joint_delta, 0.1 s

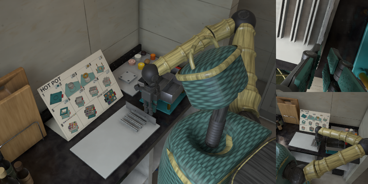R joints 126 49 53 135 -78 -69 66, 516 -167 92, -1 0 -100, 18 -98 0, 15. Torso joints 509. Base. Camera -230 523 1121, 58 -47 -67, -64 -77 -1

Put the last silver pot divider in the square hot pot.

R498496497508494507516499 B500500500
